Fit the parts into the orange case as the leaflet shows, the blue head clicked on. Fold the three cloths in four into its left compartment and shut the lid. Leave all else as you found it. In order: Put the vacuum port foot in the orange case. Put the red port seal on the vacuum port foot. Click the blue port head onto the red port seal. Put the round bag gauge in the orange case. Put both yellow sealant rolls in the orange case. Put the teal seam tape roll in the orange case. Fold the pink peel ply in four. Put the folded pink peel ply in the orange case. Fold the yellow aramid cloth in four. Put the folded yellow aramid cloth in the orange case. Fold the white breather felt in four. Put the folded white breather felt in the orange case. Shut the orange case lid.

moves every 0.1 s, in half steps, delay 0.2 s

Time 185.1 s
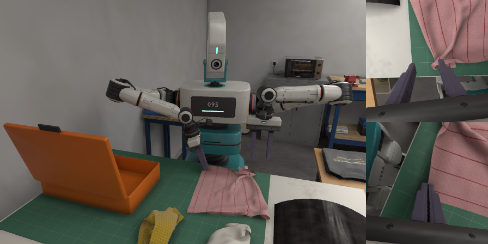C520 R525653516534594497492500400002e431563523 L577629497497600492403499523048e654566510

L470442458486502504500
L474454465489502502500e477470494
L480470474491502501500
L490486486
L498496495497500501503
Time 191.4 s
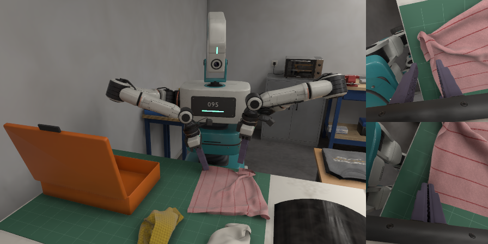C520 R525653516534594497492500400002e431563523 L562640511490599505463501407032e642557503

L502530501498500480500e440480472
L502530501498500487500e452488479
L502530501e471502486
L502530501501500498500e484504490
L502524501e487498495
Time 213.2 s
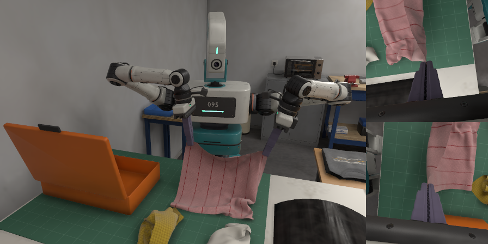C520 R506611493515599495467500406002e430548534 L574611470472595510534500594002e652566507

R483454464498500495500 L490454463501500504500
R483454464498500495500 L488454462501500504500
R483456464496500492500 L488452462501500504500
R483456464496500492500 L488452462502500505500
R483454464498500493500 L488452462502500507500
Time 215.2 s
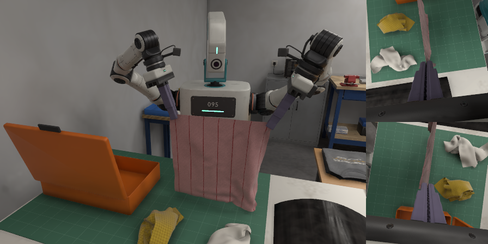C520 R492575467532594489467500406002e435545532 L565574441459590515534500594002e617550492

hold
hold
hold
hold
hold
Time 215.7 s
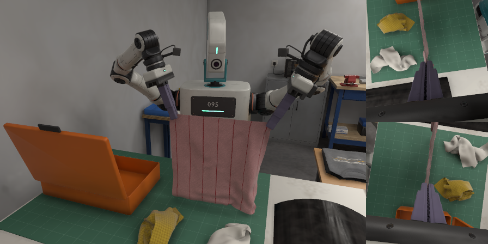C520 R492575467532594489467500406002e435545532 L565574441459590515534500594002e617550492

hold
hold
hold
hold
hold
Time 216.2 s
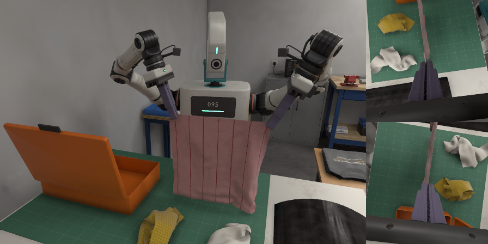C520 R492575467532594489467500406002e435545532 L565574441459590515534500594002e617550492

hold
hold
hold
hold
hold
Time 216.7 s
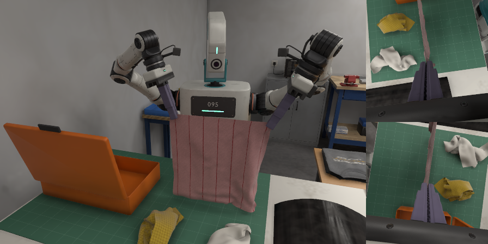C520 R492575467532594489467500406002e435545532 L565574441459590515534500594002e617550492

hold
hold
hold
hold
R501512504 L502510505
R502524511501502504500 L505520510
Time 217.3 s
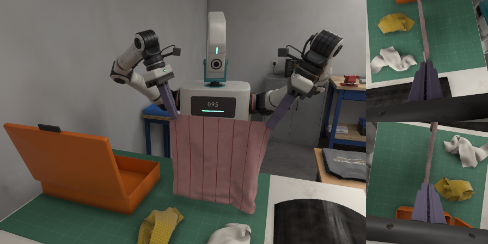C520 R492575467532594489467500406002e435545532 L565574441459590515534500594002e617550492

R505534517502502507500 L507528517499498497500
R507538522502500507500 L507534522499498496500
R508540524504500508500 L510538527499498496500
R508538526504500508500 L511538529499500496500
R509536529504500508500 L512538532499500496500
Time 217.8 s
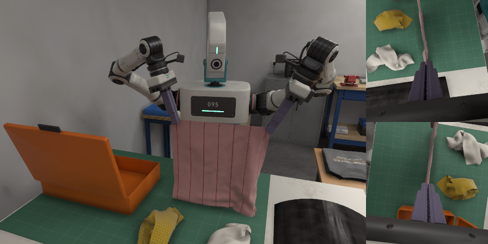C520 R494582471528595489466500406002e433547533 L566580445461591514534500594002e625553494

R510536531502500507500 L512538532499500496500
R510536531502500507500e494498511 L512536532498500495500e540510520
R509534529504500506500 L512536532e537508521
R510532531504500506500 L511534534499500497500
R510534531 L512536532499500496500
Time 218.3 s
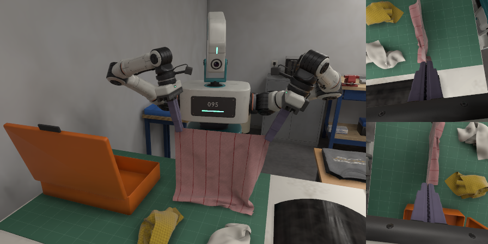C520 R496592478522597491466499406002e431547535 L569590453465593512533500594002e637557498

R511534529501500503500 L512534532
R510534531501500503500 L510534531
R510534531501500503500 L512534532501500498500
R510532531501500503500 L512534532
R510532531501500503500 L512534532501500498500
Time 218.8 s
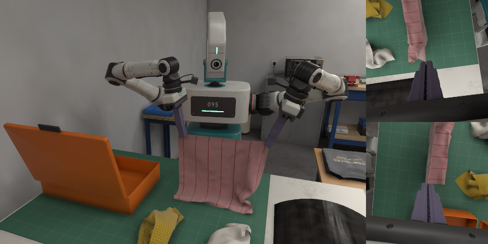C520 R499601487518598493466500406002e429548536 L572600462467594511533500594002e646561504

R512532532501500503500 L511534534499502497500
R512532532503500503500 L511532534499502497500
R511532534e501496503 L513532534501500498500
R511530534501500503500 L513530534501500498500
R510528533 L511530534
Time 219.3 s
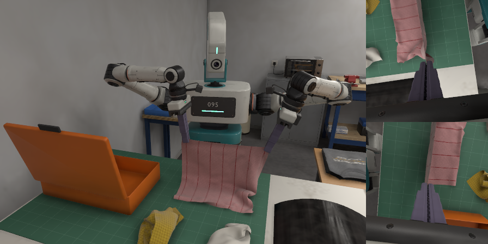C520 R503611495515599494466500406002e427550537 L575609471469595510533501594002e653566508

R511528534501500503500 L513528534499500497500
R511528534 L513528536
R513526536 L513526536501500498500
R513524536 L515524537
R513522536 L514524539501500498500
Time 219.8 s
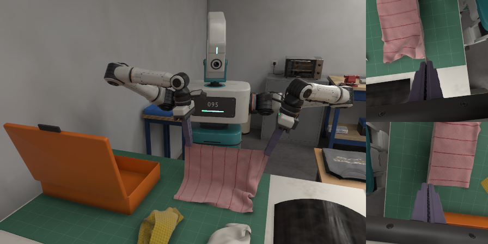C520 R506619505513599495466500406002e428549537 L579617481471595510533501594002e660571515

R513520536 L514522539
R511516529 L512516532501500498500
R506512519 L507512522
R503506510 L503506510501502498500
hold
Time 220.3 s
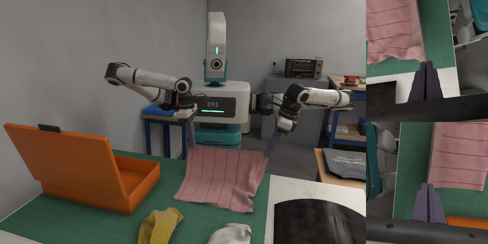C520 R509625514513599495466500406002e428548537 L582624491472595509533500595002e665577521

hold
hold
R500486500e501490509 L502488501499500502500
R499472502499500497500 L501472503501500503500e501490504
R501460504498500495500 L501458503502500505500e499486504
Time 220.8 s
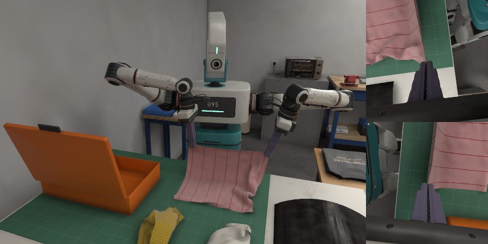C520 R510625515513599495466500406002e428548536 L583624492472596510533500594002e665577521

R502450507498500493500 L499450502502500505500e499488502
R502446505498500493500 L501448504502500505500e499488502
R504446508498500495500 L502446505502500507500
R504448508498500495500 L502446505502500507500
R504446508498500493500 L502446507502500505500
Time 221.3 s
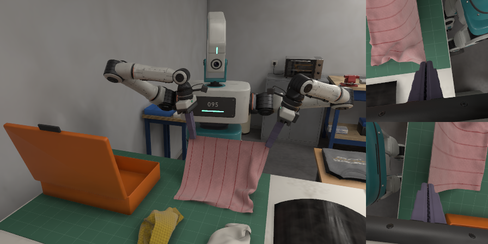C520 R510614517518598493466500406002e426546542 L583613493468594511533500594002e665574523

R503448510500500494500 L502448507502502505500
R503448510498500493500 L502448507502502505500
R505448510498500493500 L504448508502500507500
R505446510498500493500e496490522 L503448510502500507500
R504448512498500493500 L503448510504500508500
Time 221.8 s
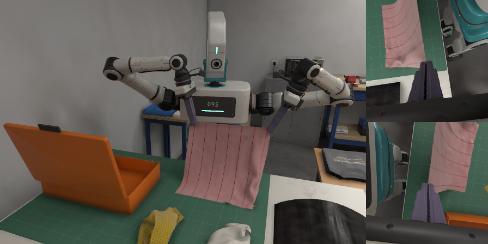C520 R511599519524597491466500406002e424544547 L584598495463592513534500594002e664571522

R504448514496500492500 L502448511504500506500
R504448514497500490500 L504448512502500505500e496480505
R505448515499500491500 L504448514502500507500
R507448515498500493500 L505448515502500507500
R507450515496500492500 L507448515502500505500
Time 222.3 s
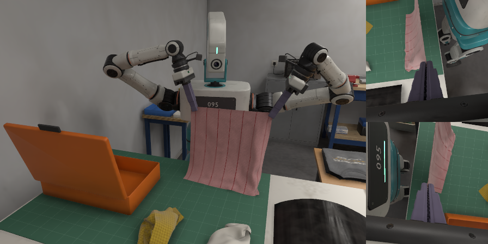C520 R512584522532594488466500406002e423543553 L585583497457589515533500594002e663567523

R507450517496500492500 L505448515502500505500
R504450518498500493500e500490519 L505450517502500507500
R505460515498500493500 L505462515502502505500
R505474510 L505474510503502503500
R501488504 L501486503501500503500
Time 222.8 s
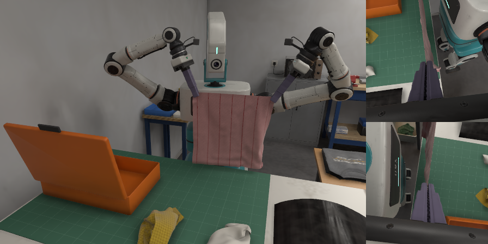C520 R514570527539591486467500406002e423540557 L586569502451586516533500594002e662564523

R499496502501500498500
hold
hold
hold
hold
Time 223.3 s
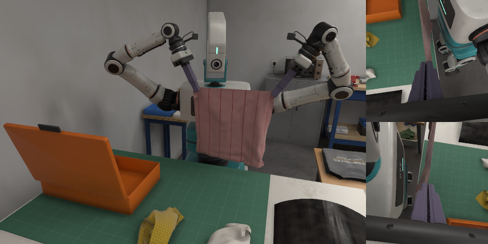C520 R515566529541590486467500406002e423540558 L586565503450585518533500594002e661563523

hold
hold
hold
hold
hold
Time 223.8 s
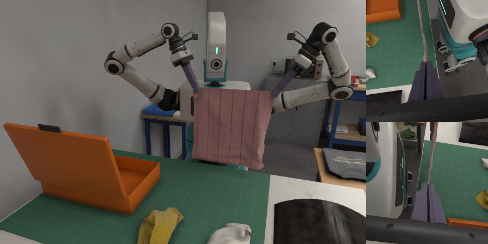C520 R515566528541590486467500406002e423540558 L586565503450585518533500594002e661563523

hold
hold
hold
hold
hold
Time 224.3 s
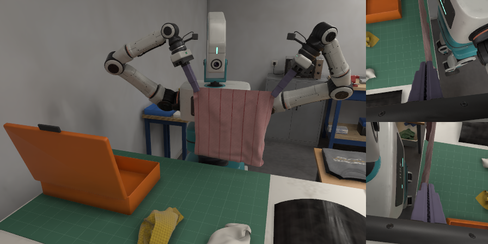C520 R515566528541590486467500406002e423540558 L586565503450585518533500594002e661563523

hold
hold
hold
hold
hold
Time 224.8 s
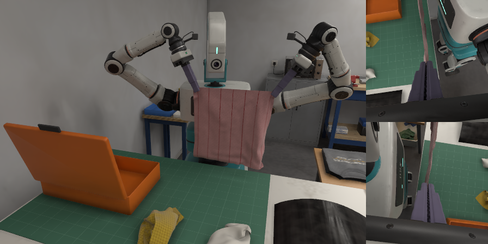C520 R515566528541590486467500406002e423540558 L587565503450585518533500594002e661563523

hold
hold
hold
hold
hold
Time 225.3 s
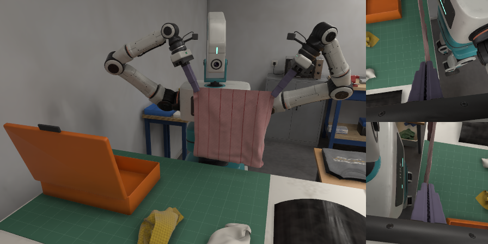C520 R515566528541590486467500406002e423540558 L586565503450585518533500594002e661563523

hold
hold
hold
hold
hold
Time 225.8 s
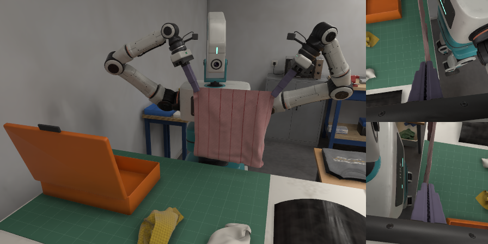C520 R515566528541590486467500406002e423540558 L586565503450585518533500594002e661563523

hold
hold
hold
R499512497501500503500 L501512498499500497500
R496526494501500504500 L500524494499500496500
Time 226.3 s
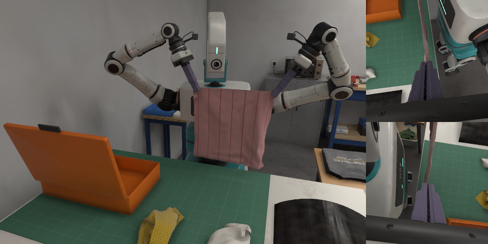C520 R515566528541590486467500406002e423540558 L586565503450585518533500594002e661563523

R495536490502500507500 L498534489498500493500
R492542487503502510500 L495540485497500490500
R493546485503502510500 L493544483497500490500
R492544480502500507500 L494542481496500492500e501504498
R490540475503500510500 L493540476498500493500e499500497
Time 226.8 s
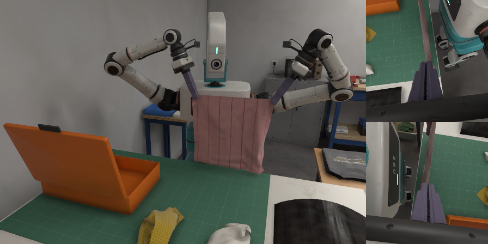C520 R513575526535593487466500406002e423541556 L586574500455588516533500594002e662564522

R488538473503500510500 L490538473498500493500
R489538471503500510500e505502485 L490538469496500494500
R488538468503500510500e507500486 L490538469496500494500
R488536468503500510500 L490536469498500493500
R490536467501500509500 L490536467498500493500
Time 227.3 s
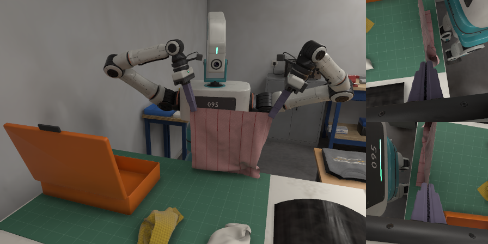C520 R511586519528596490466500406002e424542551 L583585493461591514533500594002e661565520

R489536466502502507500 L489536466498500495500
R488534468501502504500 L488536468497500497500
R489534471501500503500 L488534468
R490534469501500503500 L488534468499500497500
R489534466499500504500 L488534468
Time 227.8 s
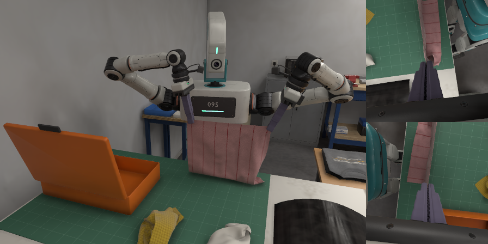C520 R508596510522597492466500406002e425544545 L580595484465593513534499594002e658565516

R488534468499500504500 L490534469
R490534469501500503500 L489534466498500499500
R490532469501500503500 L489534466497500497500e488498485
R489532466 L489534466e486496485
R488532468499500502500 L489532466
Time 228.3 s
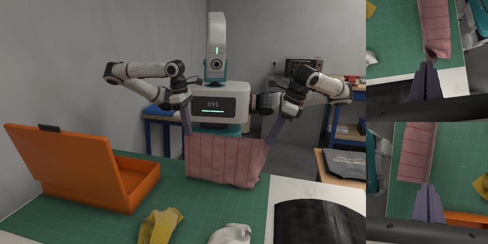C520 R505606501519598494466500406002e426548540 L577605475467594512534499594002e655566511

R488532468501500504500 L489532466499500497500
R489534466e507506487 L489532466
R489534466501502503500e504508489 L489534466
R488532468499502502500 L489534466498500499500
R488532468499500504500 L489534466
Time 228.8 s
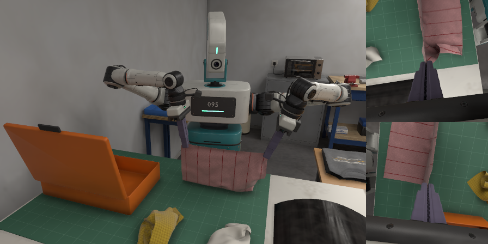C520 R501615492516599494466500406002e427552536 L573614466469594512534499594002e651566506

R488532468501500504500 L489534466499500497500
R488534468 L490534467
R488534468499500502500 L490534469499500497500
R488534468499500502500 L488534468
R489534471 L488534468
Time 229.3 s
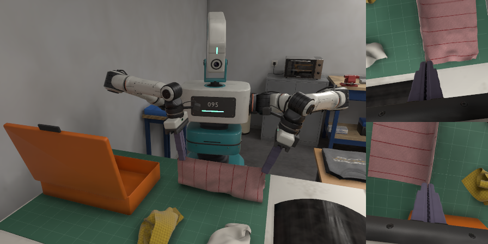C520 R498624483514599495466500406002e428556531 L570623457470595512534499594002e646569500

R489534471 L490536469498500499500e482504485
R489534471 L490536469
R488534468 L490534469
R489536471 L490536469
R489536471 L490536469498500499500
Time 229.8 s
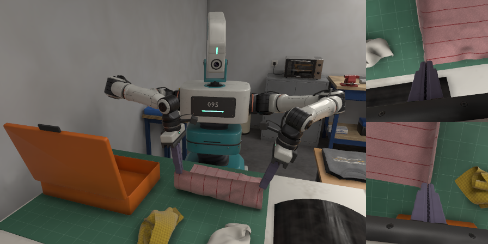C520 R495634475513599495466500406002e429561527 L567633448471595511534499594002e640571495

R489534471 L490536469
R489534471 L490536469
R489534471e509512486 L490536469
R489534471 L490536467499500497500
R489532471 L490536469
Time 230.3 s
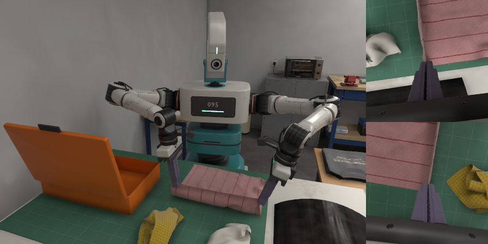C520 R492644466513599495466500406002e430567523 L564643440472595511534500594002e633575489

R489532471 L490534469
R489530471 L490532469
R492524476 L492526474
R493516485 L494518481
R496508492 L497508490
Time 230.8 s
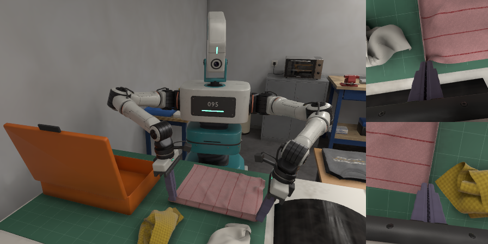C520 R489652458513599495466500406002e433571519 L561653431473596511534499594002e624580485

hold
hold
hold
R499498502500500500530 L500500500500498500530
hold
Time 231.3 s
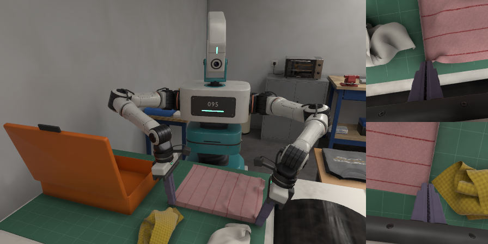C520 R489654457513599495466500406002e434573518 L560654429473596510534500594002e622581483

R500500500
hold
hold
hold
hold
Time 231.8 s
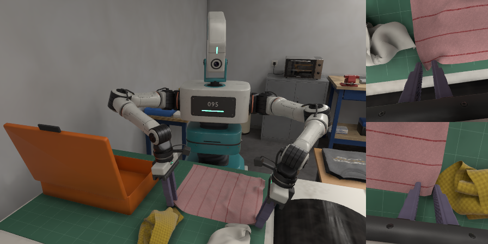C520 R488654457513599495466500406032e434573518 L560654429473596510533500594030e622581484

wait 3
R499480497 L501480498
R496458494499500497500 L502456494499502502500
R493438495499500496500 L503436492
R494428500499500496504 L503428497501500503504
R498426506498500495500 L502426505501500503500
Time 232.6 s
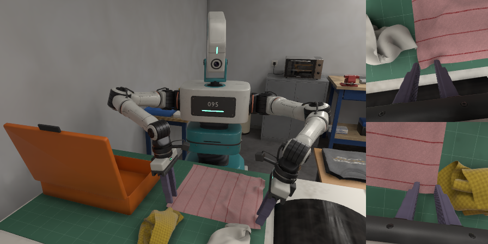C520 R488648456514599495466500406032e433571519 L561648429472595510534500594032e622580484

R504428514498500493508 L504428514501500503508e509466512
R509430529498500493500e487468525 L509430529501500504500e524462517
R515432541498500495512 L512430544502500505504e538468524
R520434552499500496500 L518434557
R524440557500498494504 L521440567503500503504
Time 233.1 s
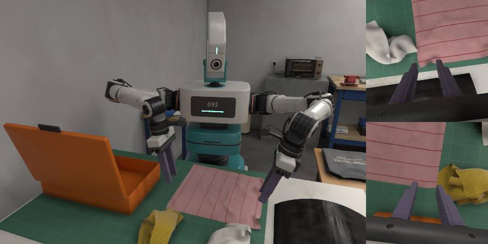C520 R489628461520598492466499406044e430564524 L562628433469594510534501594044e625571487

R527446562500498494500 L522446571502502505500
R527454567499500496500 L523454574502502505500
R528466565499500496500 L523466574
R528478565500500494500e483486530 L522478571504500501500
R525486566499500496500 L520486571
